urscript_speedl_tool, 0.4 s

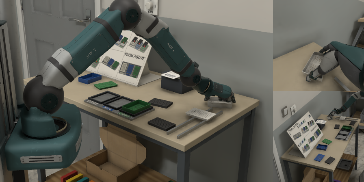R 336 558 1386, 15 73 67, 98 0 -21, 65, tips 15 -8 124, 15 101 125, 6 43 69. Base. Camera 581, 0 35 94, 100 0 0

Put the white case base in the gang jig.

speedl(in_tool([0.004, 0.000, -0.004, 0.00, 0.00, 0.00]), a=5)
rq_move(123)
set_thumb([0.000, 0.000, 0.000])
set_index([0.000, 0.000, 0.000])
set_middle([0.000, 0.000, 0.000])
set_base([0.000, 0.000, 0.000])
